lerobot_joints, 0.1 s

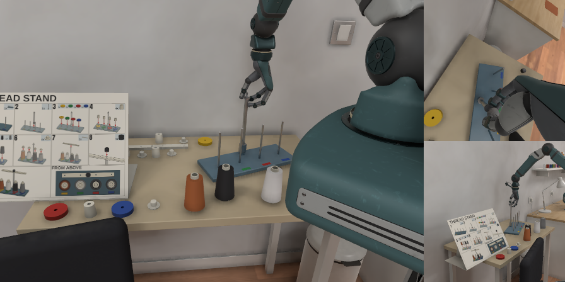R joints 39 42 96 43 115, 505 -325 1003, 54 27 -80, -71 -36 -60, 14, tips 15 31 124, 24 52 125, 6 67 125. Torso joints 760. Base. Camera 22 497 1309, 54 -72 -44, -79 -61 3
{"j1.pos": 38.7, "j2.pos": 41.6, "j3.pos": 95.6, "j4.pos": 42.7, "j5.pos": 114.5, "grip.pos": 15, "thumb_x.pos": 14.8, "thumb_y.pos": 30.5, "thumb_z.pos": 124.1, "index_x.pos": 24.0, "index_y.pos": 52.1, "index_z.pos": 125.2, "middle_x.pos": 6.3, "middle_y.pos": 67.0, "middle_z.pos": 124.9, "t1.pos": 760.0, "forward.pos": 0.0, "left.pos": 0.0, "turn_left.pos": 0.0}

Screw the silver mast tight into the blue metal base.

{"j1.pos": 36.9, "j2.pos": 40.4, "j3.pos": 98.0, "j4.pos": 41.4, "j5.pos": 142.9, "grip.pos": 0, "thumb_x.pos": 17.0, "thumb_y.pos": 45.5, "thumb_z.pos": 119.6, "index_x.pos": 22.8, "index_y.pos": 48.1, "index_z.pos": 123.8, "middle_x.pos": 6.4, "middle_y.pos": 57.8, "middle_z.pos": 121.9, "t1.pos": 760.0, "forward.pos": 0.0, "left.pos": 0.0, "turn_left.pos": 0.0}
